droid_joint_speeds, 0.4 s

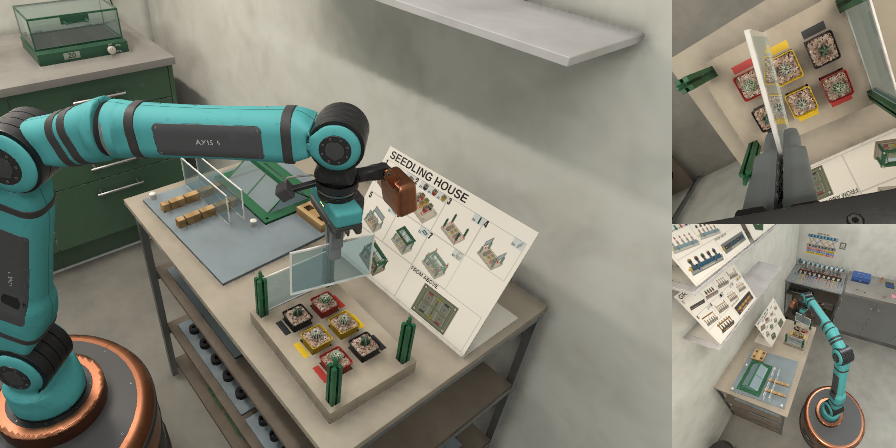R joints 55 12 73 0 95 -32, 469 -583 276, 0 0 -100, 40 92 0, 2. Base. Camera -60 -1062 865, 60 54 -60, 69 -72 4

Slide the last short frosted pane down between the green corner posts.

[0.16, 0.32, -0.41, 0.01, 0.10, -0.53, 1.00, 0.000, 0.000, 0.000]
